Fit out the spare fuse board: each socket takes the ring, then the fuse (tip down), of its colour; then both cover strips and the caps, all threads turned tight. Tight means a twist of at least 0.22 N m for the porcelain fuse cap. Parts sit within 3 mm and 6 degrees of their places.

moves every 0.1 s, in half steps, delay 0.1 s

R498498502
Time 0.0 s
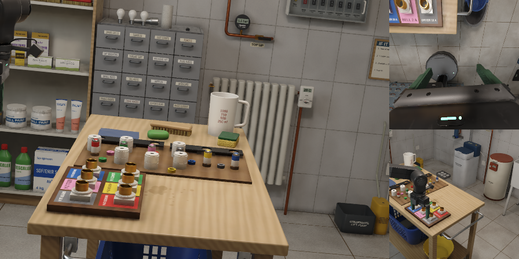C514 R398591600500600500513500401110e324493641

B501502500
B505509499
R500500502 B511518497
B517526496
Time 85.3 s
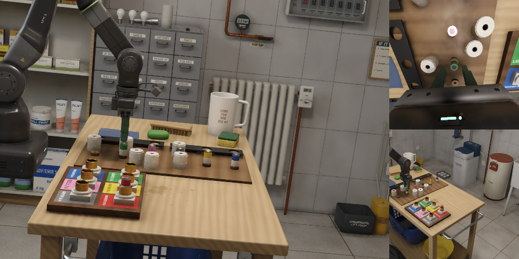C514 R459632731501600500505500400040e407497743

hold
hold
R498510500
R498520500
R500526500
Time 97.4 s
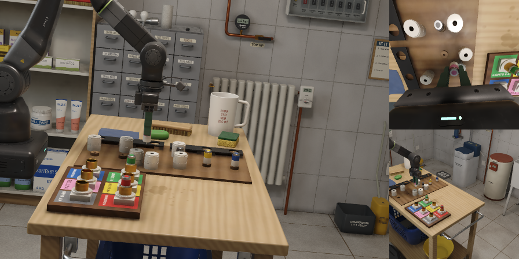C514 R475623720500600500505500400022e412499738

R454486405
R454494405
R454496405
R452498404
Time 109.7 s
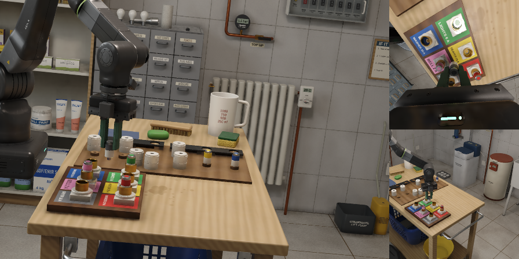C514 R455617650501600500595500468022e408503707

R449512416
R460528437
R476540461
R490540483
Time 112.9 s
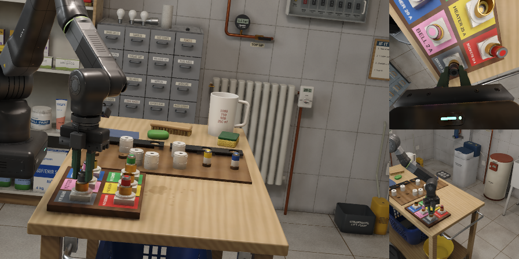C514 R444632630501600500595499468022e411511691

hold
R500510504
R498500504502500502518
R498498504
R498498504500500500500
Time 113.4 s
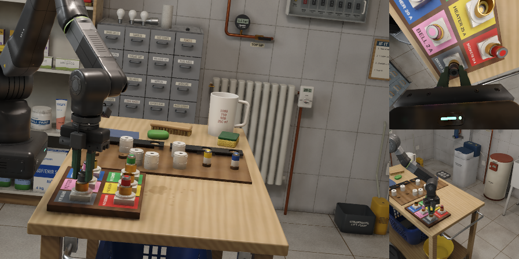C514 R444632630500600500595500468022e411511691

hold
hold
hold
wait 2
R500484502
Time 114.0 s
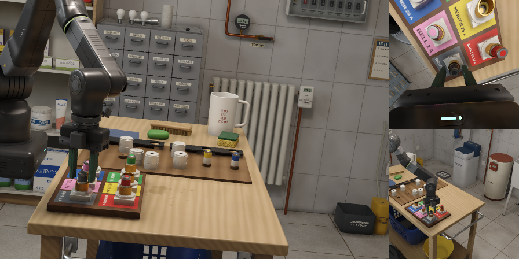C514 R443632630500600500595500468040e411511691

R502470504
R516454522500506500500
R532450544500512500500
R549460568500520500500
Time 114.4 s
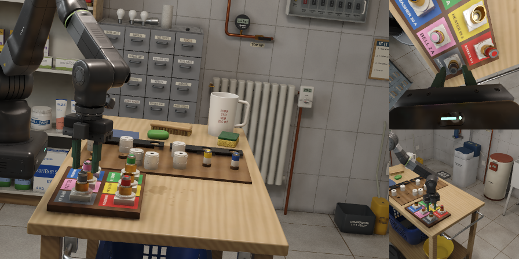C514 R446625633500600500594500465040e409509694

R560476581500530500500
R565488585500534500500
R567494586500532500500
R567496588500530500500
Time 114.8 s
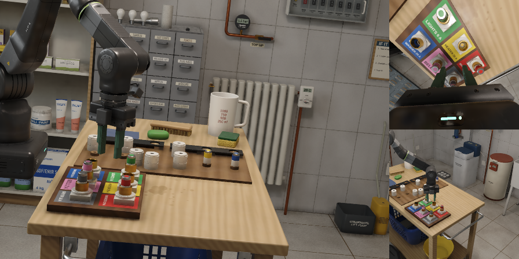C514 R459620650500600500584500446040e411505705

R565498587500528498500
R565498587500526498500
R565498587502526500500
R565498587502526500500
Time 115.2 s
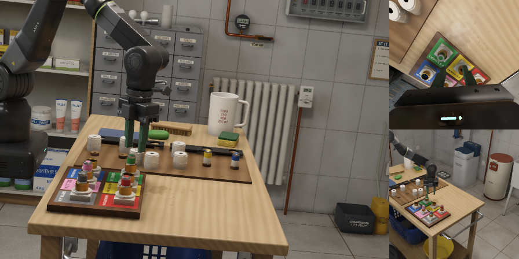C514 R473620668500600499572500430040e416505714

R565498587500526498500
R565498587500524498500
R565500587500524500500
R565500585500526500500
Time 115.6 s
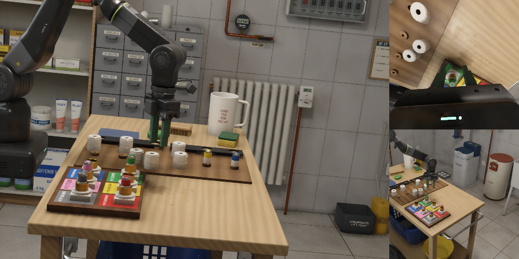C514 R488620687500600500557500418040e422506722

R565498585502526498500
R565498585502526498500
R565500587500526500500
R565504587500530500500
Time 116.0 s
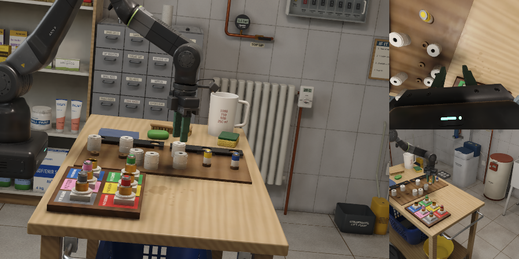C514 R502620705500600500540500408040e429509730

R565508585500532498500
R563516583500532498500
R560524579500532498500
R548534563502526500500
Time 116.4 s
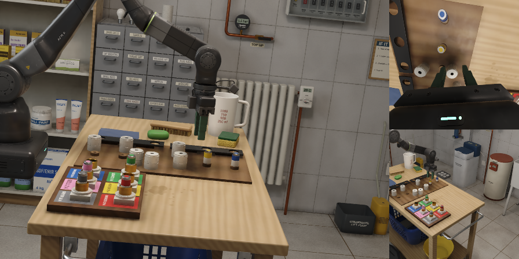C514 R516623723500600499518499402040e438515739

R533540546502518500500
R518536524500512498500
R507526511500508498500
hold
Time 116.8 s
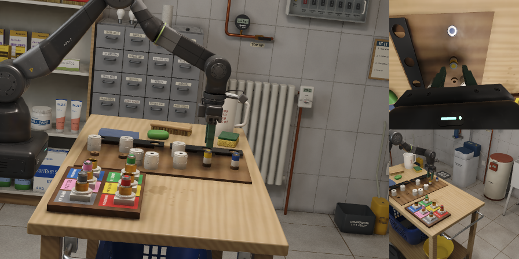C514 R523631731500600500505500400040e445523744

R498502500
hold
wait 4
R498500498
hold
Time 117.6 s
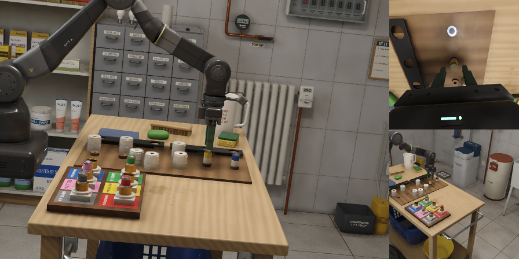C514 R523632732500600500504500400040e446523744

hold
hold
R496508500
R496518500
R498524500
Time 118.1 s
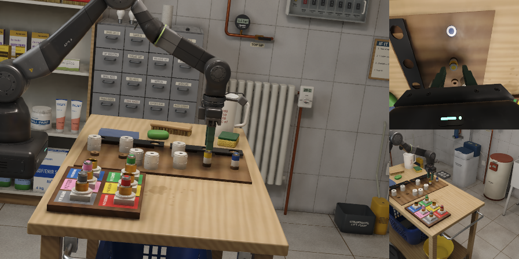C514 R523633731500600500504500400040e446524744

R500524500
R498520500
R498514500
hold
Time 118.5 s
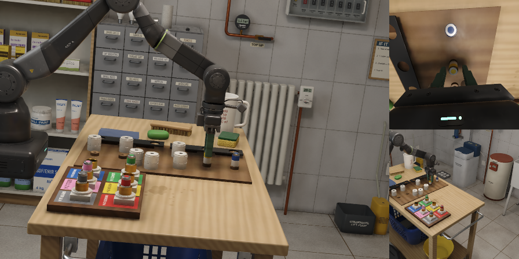C514 R523638731500600500504500400040e448526744

R498500500
R498498500500500500460
hold
hold
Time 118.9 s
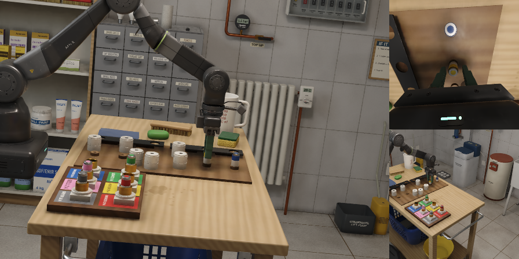C514 R523639731500600500504500400040e448526744

hold
hold
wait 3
R498482500
R496464498
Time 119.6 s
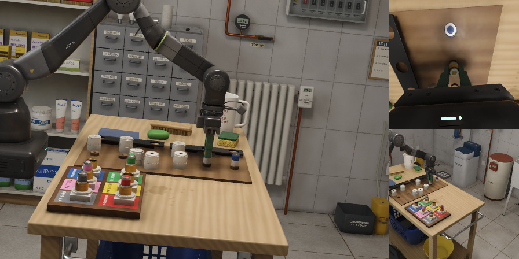C514 R523639731500600500504500400022e448526744

R488440485
R473428467
R458432443
R446448424
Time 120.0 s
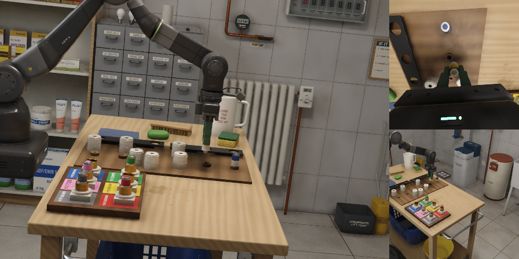C514 R520626726500600500504500400022e443520742

R439466413
R435480409
R435490409
R435494409
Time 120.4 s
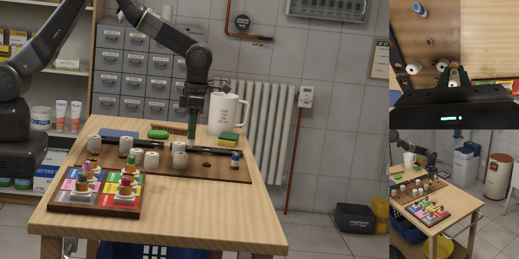C514 R507620708500600500504500400022e433512733

R435496409
R435498409
R435500409
R433498408
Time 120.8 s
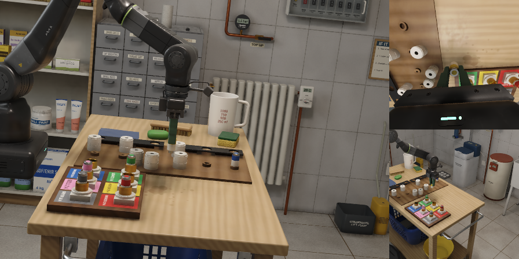C514 R493619688500600500504500400022e426508725

R433498410
R435502411
R437504411
R439508413
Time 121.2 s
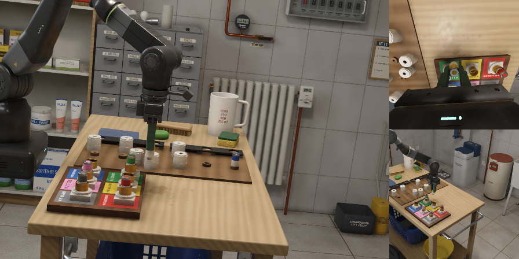C514 R480620668500600500504500400022e421507715

R445516428
R460524445
R477526471
R493522493
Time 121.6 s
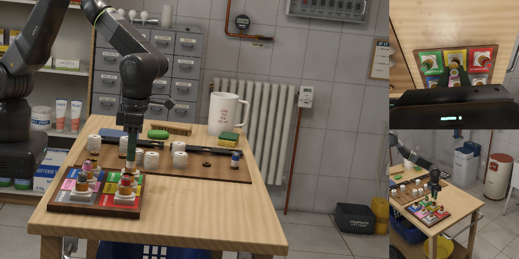C514 R470624654500600500504500400022e419508707

R498512502
hold
R498498502
hold
hold
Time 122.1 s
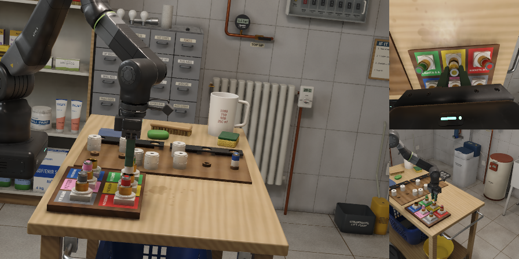C514 R469627653500600500504500400022e420509705

hold
hold
hold
R498498504
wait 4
R498502502
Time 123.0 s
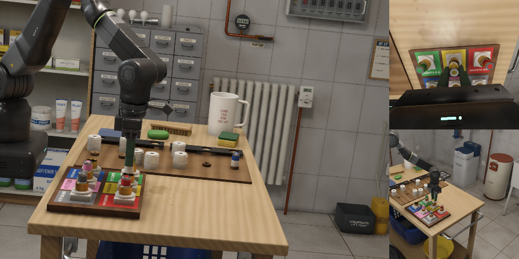C514 R469627653500600500504500400022e420509705

R498506500
R498510500
R498508502
R498508504
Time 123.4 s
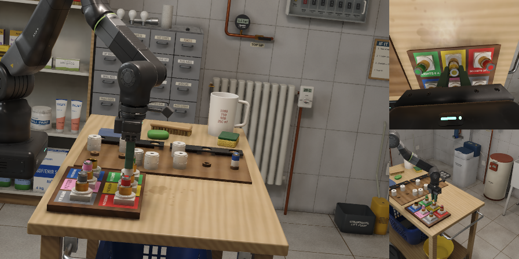C514 R469629653500600500504500400022e420510705

R498508502
R498508502
R498508502
R498508502
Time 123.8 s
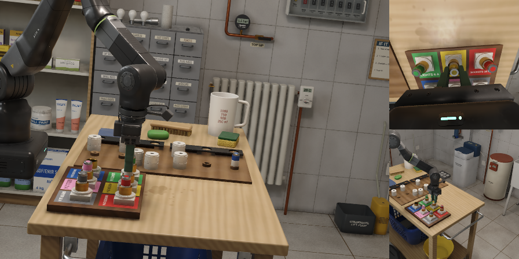C514 R469630653500600500504500400022e421511704

R500512502
R500514502
R498514502
R498516502
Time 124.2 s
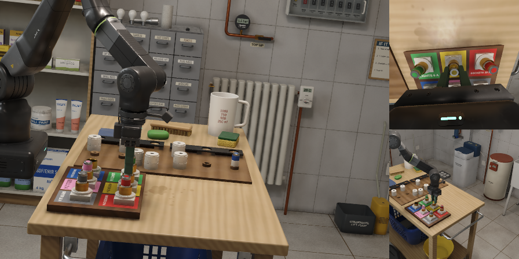C514 R469632653500600500504500400022e422512704

R498518502
R498518502500500500500
hold
hold
